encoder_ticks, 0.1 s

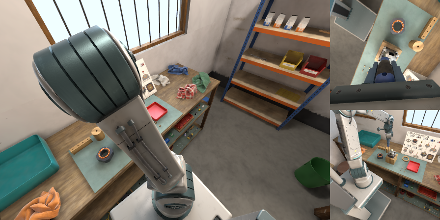R joints -50 15 -54 114 15 58 40, 473 21 300, 0 0 -100, 78 63 0, 31. Torso joints 589. Base. Camera -14 100 781, 53 -43 -73, -63 -77 0
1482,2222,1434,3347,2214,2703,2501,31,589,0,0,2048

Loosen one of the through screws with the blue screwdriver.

1423,2250,1353,3347,2255,2712,2763,0,590,0,0,2048
